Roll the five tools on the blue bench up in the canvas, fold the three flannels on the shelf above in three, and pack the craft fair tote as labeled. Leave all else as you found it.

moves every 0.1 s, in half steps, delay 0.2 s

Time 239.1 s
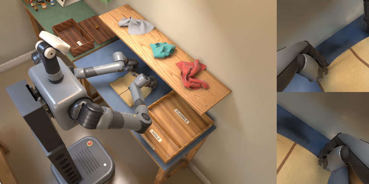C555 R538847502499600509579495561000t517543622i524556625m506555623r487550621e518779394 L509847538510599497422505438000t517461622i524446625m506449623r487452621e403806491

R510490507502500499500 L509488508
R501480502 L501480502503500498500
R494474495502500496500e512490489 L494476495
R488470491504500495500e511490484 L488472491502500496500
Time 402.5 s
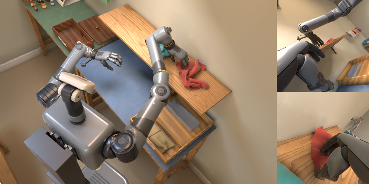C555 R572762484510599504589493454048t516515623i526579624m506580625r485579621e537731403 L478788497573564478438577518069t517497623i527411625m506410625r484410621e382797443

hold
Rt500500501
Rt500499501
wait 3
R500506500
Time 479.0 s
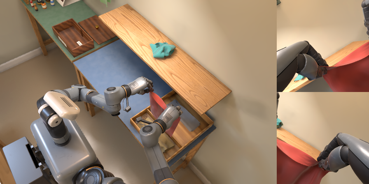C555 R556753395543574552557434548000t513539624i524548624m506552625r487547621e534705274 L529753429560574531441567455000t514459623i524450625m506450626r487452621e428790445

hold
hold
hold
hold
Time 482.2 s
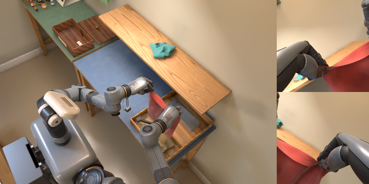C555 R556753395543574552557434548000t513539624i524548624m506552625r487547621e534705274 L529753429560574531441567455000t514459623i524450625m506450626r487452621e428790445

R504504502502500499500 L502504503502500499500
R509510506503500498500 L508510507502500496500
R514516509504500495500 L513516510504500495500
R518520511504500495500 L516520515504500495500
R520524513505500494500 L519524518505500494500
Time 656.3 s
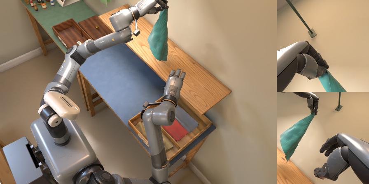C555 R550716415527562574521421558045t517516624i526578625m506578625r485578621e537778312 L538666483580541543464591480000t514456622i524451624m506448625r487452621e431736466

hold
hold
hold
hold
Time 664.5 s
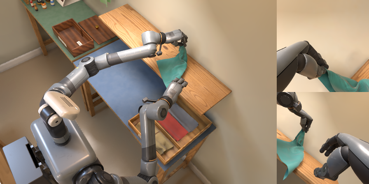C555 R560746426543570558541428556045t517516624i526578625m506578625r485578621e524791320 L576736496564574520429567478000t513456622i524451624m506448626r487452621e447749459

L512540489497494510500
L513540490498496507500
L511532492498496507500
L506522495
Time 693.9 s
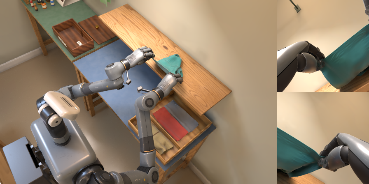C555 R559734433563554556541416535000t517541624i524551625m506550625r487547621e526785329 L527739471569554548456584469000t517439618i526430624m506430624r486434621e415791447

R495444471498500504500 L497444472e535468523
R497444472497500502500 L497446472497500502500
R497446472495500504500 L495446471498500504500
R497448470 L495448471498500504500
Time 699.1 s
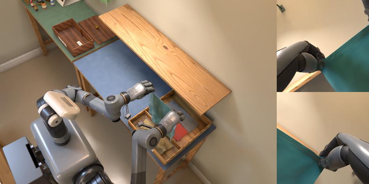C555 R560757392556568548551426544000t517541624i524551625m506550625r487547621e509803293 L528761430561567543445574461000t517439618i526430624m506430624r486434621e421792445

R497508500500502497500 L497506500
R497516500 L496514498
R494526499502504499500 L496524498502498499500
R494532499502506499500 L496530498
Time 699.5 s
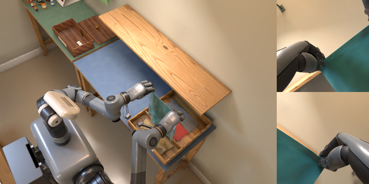C555 R560758392557567548551426544000t517541624i524551625m506550625r487547621e508804292 L527762430561567543445574461000t517439618i526430624m506430624r486434621e419793444

R496536501503506498500 L496534498502498496500
R501538502502504496500 L500534500504500495500
R506540505504502495500 L508538507504500495500e480500500
R513538510505500494500 L516540511505500494500e484498502
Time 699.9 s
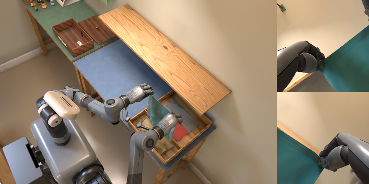C555 R559764392559566547551424541000t517541624i524551625m506550625r487547621e502806291 L527768429561565544447576462000t517439618i526430624m506430624r486434621e416794443

R525538519507500492500 L526538518506500491500e491500502
R534538525507500492500 L534538525506500491500e498500501
R537538529507500492500 L539540531506500491500e504498502
R539538531506500491500 L543538533507500492500
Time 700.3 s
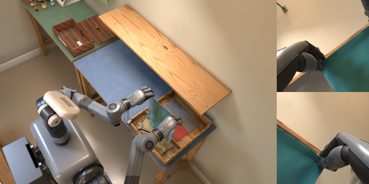C555 R562772394563561549548421538000t517541624i524551625m506550625r487547621e497808289 L530776432565560547451580464000t517439618i526430624m506430624r486434621e413795443

R541538531506500491500 L543538533507500492500
R541538531507500492500e489506536 L541536531505500494500
R539538531 L541538531502500496500
R539538531e509498528 L540538530500502497500
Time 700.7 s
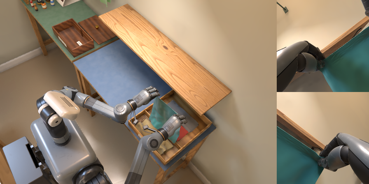C555 R571780401566555551543416534000t517541624i524551625m506550625r487547621e494810295 L539784439568554550456584468000t517439618i526430624m506430624r486434621e415794443

R540536530502500499500e523494523 L540536530
R539536528e523494523 L539536528
R540536530e535488519 L540536530
R539532531e539484518 L539534531
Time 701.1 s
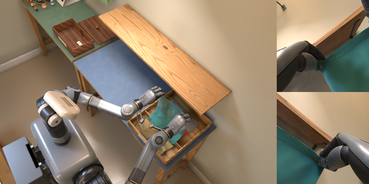C555 R581789409568552552541415532000t517541624i524551625m506550625r487547621e497810303 L549793447569552550458586469000t517439618i526430624m506430624r486434621e421794443

R536526528500498503500 L536528528500500503500
R535522526496498505500 L534522525498500504500
R531518524496500505500 L531516524496500505500
R531516524496500505500 L531514524496500505500
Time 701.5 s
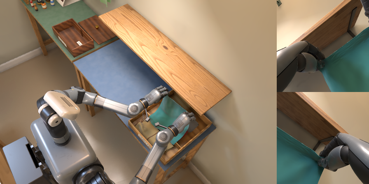C555 R588795414567553552542415532000t517541624i524551625m506550625r487547621e502807306 L556799452569552550458585469000t517439618i526430624m506430624r486434621e426793442

R531516524496500505500 L530514523496500505500
R531516524495500506500 L530518523495500506500e527490502
R530518523493500508500 L527518522493500508500e527488502
R527520522493500508500e530480520 L526520521493500510500
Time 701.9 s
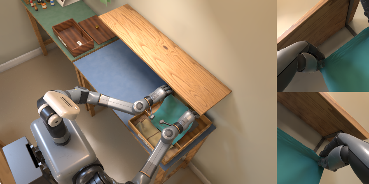C555 R595799420565557551545418535000t517541624i524551625m506550625r487547621e507804312 L563803458567556549455583467000t517439618i526430624m506430624r486434621e432792442

R526522521492500509500e532476519 L526520521493500510500
R526522518493502510500e530476517 L525520519493500510500
R525520519493500510500e527476519 L523520517494500509500
R523520517492500509500 L520518517494500509500
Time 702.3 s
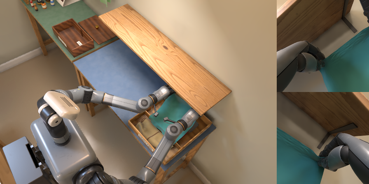C555 R602805425560564547550423540000t517541624i524551625m506550625r487547621e515799319 L569808463562564545448577462000t517439618i526430624m506430624r486434621e439789441

R522520516493500508500 L519518515494500509500
R519520515493500508500 L519516515493500508500
R518518514494500509500 L519518515493500508500t504484491
R516516515493500508500 L518516514495500506500
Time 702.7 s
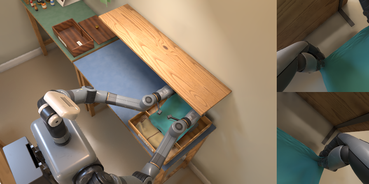C555 R607809429556570544555429543000t517541624i524551625m506550625r487547621e518795324 L574813466558570542443571459000t517439618i526430624m506430624r486434621e444788440

R515516514495500506500 L514514512496500508500
R513512510496500505500 L512510509
R506506505 L506506505498500504500
R504502502 L502504503
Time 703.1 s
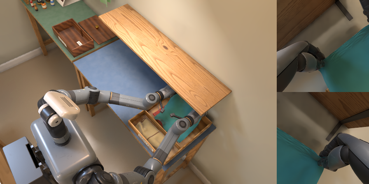C555 R610813431553575541559433546000t517541624i524551625m506550625r487547621e520792328 L577816469554574539440567456000t517439618i526430624m506430624r486434621e447786439

hold
R500500500
hold
hold
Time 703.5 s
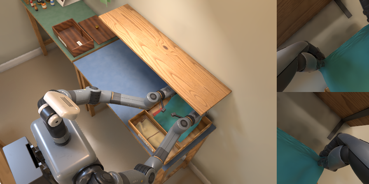C555 R611814432552575540559434546000t517541624i524551625m506550625r487547621e521790329 L578817470553576538439565456000t517439618i526430624m506430624r486434621e449786438

hold
hold
R499494498 L499494498502500499500
R498486497502500499500 L498488497502500496500
R495480496502500496500 L495480496502500496500
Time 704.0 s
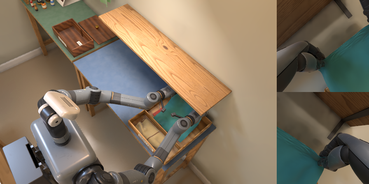C555 R611814432552575540559434546000t517541624i524551625m506550625r487547621e521790329 L578817470553575539439566456000t517439618i526430624m506430624r486434621e449786438

R494476495504498495500 L495476496504500495500
R492472493505498494500 L492474493504500495500
R488472491505498494500 L487474490505500494500
R481474485504498495500 L481474485505500494500
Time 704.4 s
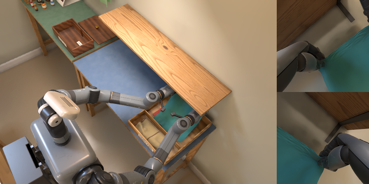C555 R610809431553573542557432546000t517541624i524551625m506550625r487547621e521791327 L577812469556573540441569457000t517439618i526430624m506430624r486434621e447786439

R474478479504500495500 L474478482504500495500e472506513
R468478474504500495500e490520460 L469480476504500495500e470508513
R465482474505500496500e489520458 L465482474504500495500e469510509
R465486474503500498500e487518460 L465488471e468512504
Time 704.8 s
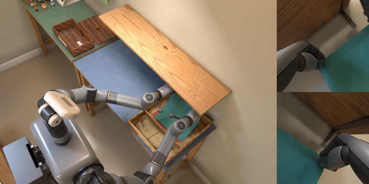C555 R606804428556569545554428544000t517541624i524551625m506550625r487547621e519795322 L573807466559569543444572460000t517439618i526430624m506430624r486434621e443787441

R465492474e488516461 L465494474e468512504
R465506471497500502500 L463506471495500504500e468512501
R461520469492500509500 L460518470492498509500e468512501
R461526469490500513500 L460524467490500513500
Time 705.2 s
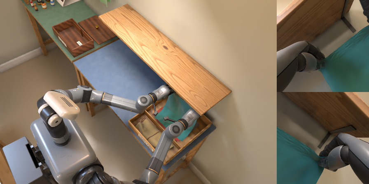C555 R598802422557568546553427543000t517541624i524551625m506550625r487547621e517799313 L565805460560568543445574460000t517439618i526430624m506430624r486434621e436790443

R463530471488500514500 L461528469491500514500
R464532472488500514500 L461530472489500516500
R464532472486500515500 L463530471489500516500
R465530474488500517500 L463528471489500516500
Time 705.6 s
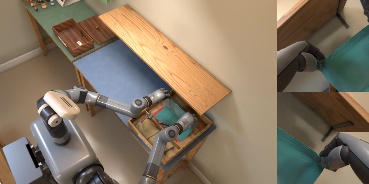C555 R589809414549577540560437549000t517541624i524551625m506550625r487547621e515801302 L555812452552577537438564455000t517439618i526430624m506430624r486434621e427793442

R467530473488502517500t505532484 L463528471489500518500
R467528473486500518500 L464526472487498520500
R469526476485500519500e511490479 L466524475486498521500e488498504
R474524479483500518500 L471520479486500518500
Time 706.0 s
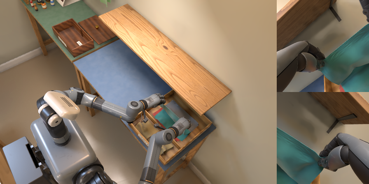C555 R582815409541585533566447553000t517541624i524551625m506550625r487547621e514801298 L548817446543585531431553450000t517438618i526430624m506430624r486434621e424794442

R478518484486500515500 L478514484489500516500
R487510490492500509500 L486510488493500510500
R494504495496500505500 L494504495496500505500
hold
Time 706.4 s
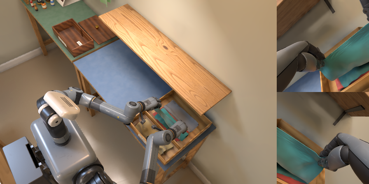C555 R576820405530592524572461558000t517541624i524551625m506550625r487547621e516799294 L542822442532592523426539446000t517438618i526430624m506430624r486434621e422794442

hold
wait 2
L499500498
hold
R501498502 L501498502
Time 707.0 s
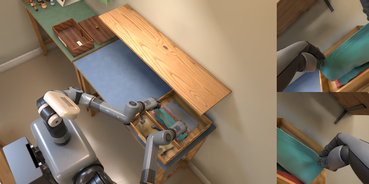C555 R575820404529593523572463558000t517541624i524551625m506551625r487547621e516799294 L542822441531593522425538445000t517438618i526430624m506430624r486434621e422794442

R508492507502500496500 L508492507502500499500
R516484511505500494500 L517484512504500495500
R523476517507500492500 L525476519507500490500
R530470523509500488500 L531470524509500488500
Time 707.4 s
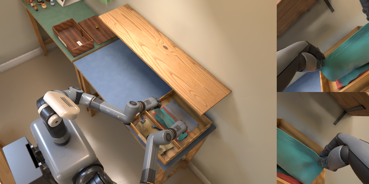C555 R577819405530592524572461558000t517541624i524551625m506551625r487547621e517799295 L543821442531592523425539446000t517438618i526430624m506430624r486434621e422794442

R532466526510500487500 L535468526509500486500
R532468526510500487500 L533468527509500486500e519488508
R532470526510500487500 L532470526510500487500
R532474526510500487500 L532474526510500487500
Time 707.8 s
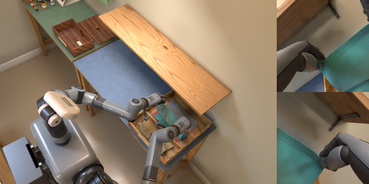C555 R584811411539587531567450555000t517541624i524551625m506550625r487547621e518798300 L551814448541586529430550449000t517438618i526430624m506430624r486434621e427792443

R532474526510500487500 L535476526509500486500
R534476525510500487500 L536478528508500487500
R535478526510500487500 L536480528509500488500
R532484526509500488500 L532486526509500488500
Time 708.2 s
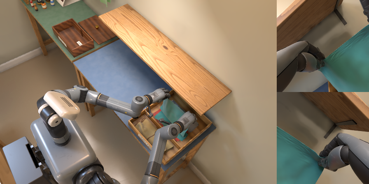C555 R591806416546581537563442551000t517541624i524551625m506550625r487547621e519798304 L557809454548581535435559452000t517439618i526430624m506430624r486434621e430791443

R526494521507500492500 L527494522506500491500
R518504514e505494516 L519504515504500495500
R505512504500500500500 L506512505502500499500
R492518493497500502500 L492516493498500504500
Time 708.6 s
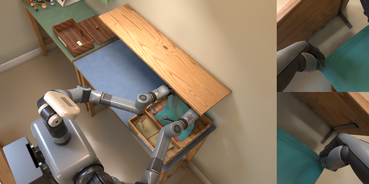C555 R597804421551576541559435548000t517541624i524551625m506550625r487547621e520797310 L564806459553576539439565455000t517439618i526430624m506430624r486434621e434790443

R478524481495500506500 L475520481495500506500e484504505
R469524476493500508500 L465524474493500508500
R464526472493500510500 L462526473493500510500
R465526474493500510500 L465526471493500510500
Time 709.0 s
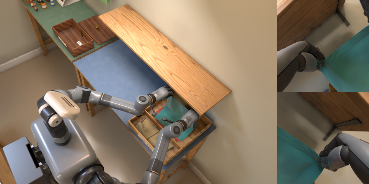C555 R595808419548578539561438549000t517541624i524551625m506550625r487547621e519797309 L561810457551578537437563454000t517439618i526430624m506430624r486434621e434791442

R468528474493500510500 L467526473491500512500
R471528475490500510500 L468526474491500512500
R470526477490500510500 L470524477491500512500
R471524479491500512500 L470522477491500512500
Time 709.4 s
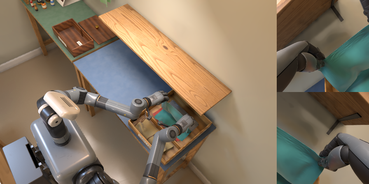C555 R587814413542584534565445553000t517541624i524551625m506550625r487547621e517799303 L554816451544584532432555451000t517439618i526430624m506430624r486434621e428793442

R471524479490500513500e501496479 L469522479491500514500e485500504
R473524478488500514500 L470522477491500514500e488498504
R475522481490500513500 L474518479491500512500
R481516485493500510500 L481514485493500510500
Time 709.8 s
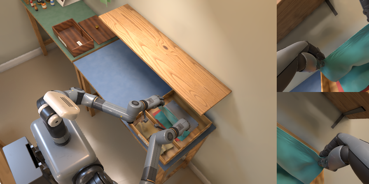C555 R581820409535589528569455556000t517541624i524551625m506551625r487547621e516800298 L547821446536589526428545447000t517438618i526430624m506430624r486434621e425794442

R488508491495500506500 L488508491
R495504496 L494504495498500504500
hold
hold
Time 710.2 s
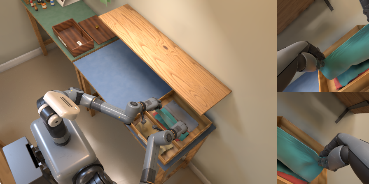C555 R577823406529593524572463558000t517542623i524551625m506551625r487547621e516799296 L543824442531593522425538446000t517438618i526430624m506430624r486434621e423795442

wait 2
R495502496498500501500 L495504496498500501500
R491506492497500502500 L490506493497500502500
R485510486496500505500 L484510489496500505500
R482512486495500506500 L482514486495500506500
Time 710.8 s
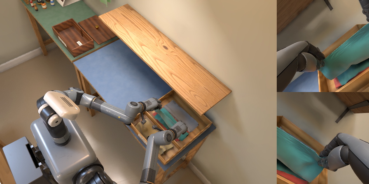C555 R577823405529593523572463559000t517542623i524551625m506551625r487547621e516799295 L543825442530593522425537446000t517438618i526430624m506430624r486434621e423795442

R487516490493500508500 L485518486493500508500
R494518495493500508500 L492520493494500509500
R504522502493500508500 L503522500494500509500
R510524510493500508500 L512522509496500508500
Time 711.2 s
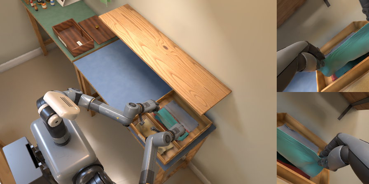C555 R573826402524595519574469560000t516542623i524551625m506551625r487547621e515800294 L539828439525595518423531444000t516438618i526430624m506430624r486434621e421796441

R515526514493500508500 L515522514495500506500
R518526514494500509500 L516524515493500508500
R519524515493500510500 L519524515494500509500
R520520517493500508500 L521520514494500509500
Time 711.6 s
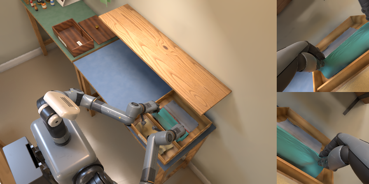C555 R575832404518597515575477561000t516542623i524551625m506551625r487547621e518799299 L541833441519597514421524443000t516438618i526430624m506430624r486434621e425795441

R523518517493502508500 L523518517493500508500e528488504
R523518517493500508500 L525514519495500506500e531486504
R525514519495500506500 L525514519496500508500
R526514518495500506500 L523514520496500508500
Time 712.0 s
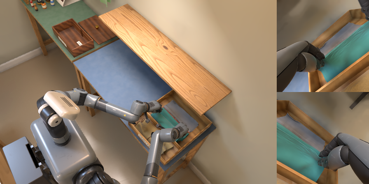C555 R579836407513599510577484562000t516542623i524552625m506551625r487547621e520797304 L545838444514599510420517442000t516438618i526430624m506430624r486434621e429794441

R525512519495500506500 L523512520495498506500
R522512519495500506500 L523510517496500505500
R520510517496500505500 L520508517496500505500
R519508515497500502500 L519506515
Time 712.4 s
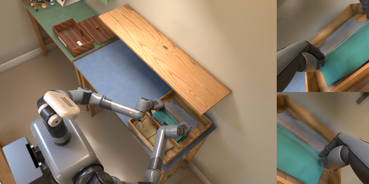C555 R585840412507600506577491563000t516542623i524552625m506551625r487547621e524793314 L551841448508600505420509441000t516438618i526430624m506430624r486434621e438791440

R517506512497500502500 L517504512497500502500
R513504510 L514504512
R508504507 L509502508500500503500
R505502504500500500500
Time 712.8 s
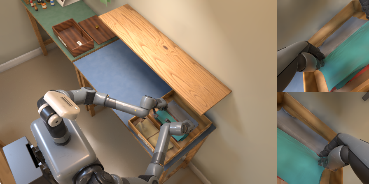C555 R589842415504600503578495563000t516542623i524552625m506551625r487547621e525790318 L554842451505600503419506441000t516438618i526430624m506430624r486434621e441790439

L502500499
L500502500
hold
hold
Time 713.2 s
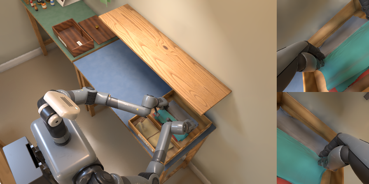C555 R590842416504600503578495563000t516542623i524552625m506551625r487547621e525790320 L555843452504600503419505441000t516438618i526430624m506430624r486434621e443789439

R500500500t505531484
R503500500t503522489i499486493m500494495r500505500 L502498503t503495496i499514496m500507498
R504500502t501503497i500501499m500506499r499514502 L504498505t501516504i499509499m500505500
R505498504t500487500i501513500m500515500r499517500 L508498507t501530505i500504500m500503500r500499500
R506498505t501483501i501514500m500515500r499511500 L510498507t502528505m500502501
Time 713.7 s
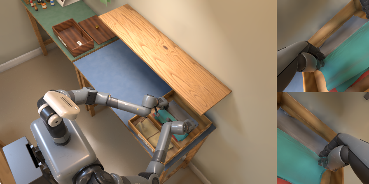C555 R590842416504600503578495563000t516542623i524552625m506552625r487549621e525789320 L556843453504600503419505441000t516439618i526430624m506431624r486434621e444789439

R508498507t501482502i501515499m500512500r499508499 L512496509t501527503i500498501
R508498507t500492501i501507500m500505500r500505500 L512496509t499513501
R506498505t500498500i500502500m500501500 L512496509t499506500i500499500
R506498505t500501500i500499500r500502500 L513496510t499500500
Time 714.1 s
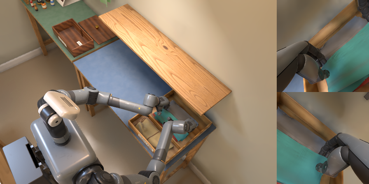C555 R592842417504600503578495563024t517526624i525567625m506567625r486565621e526788322 L558842454504600503419505441021t518471624i525433625m506433625r486433621e446788439

R508498507 L514496509
R509496508 L513496510
R508496507 L513496510
R506494505 L513492510500500497500
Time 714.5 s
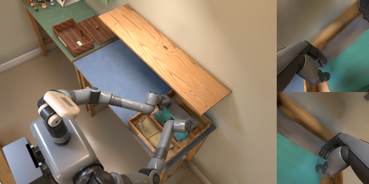C555 R594842418504600503578495563025t517526624i525567625m506568625r486567621e526787324 L561842456504600503419505441024t517474624i525433624m506433625r486433621e449786438

R506488505502500499500 L512488509
R506482505503500498500 L509482508503500498500
R505476504502500496500 L508476507503500498500
R504474502504500495500 L504474505504500495500
